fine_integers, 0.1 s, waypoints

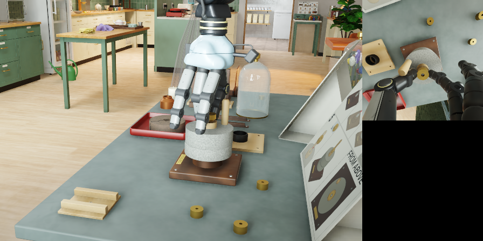R 689 18 940, 0 0 -100, -56 -83 0, 22, tips 0 -23 176, 30 95 176, 0 22 178, -30 98 176. Camera 588 -851 1190, 4 95 -30, 100 -4 2
68948,1789,93966,30021,-9166,-57,2210,0,-2350,17552,3034,9477,17619,0,2190,17786,-3034,9780,17564

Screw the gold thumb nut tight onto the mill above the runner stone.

69068,1610,94071,24467,-19708,-9,750,0,238,16402,3034,9426,17579,0,-1626,15881,-3034,9752,17581
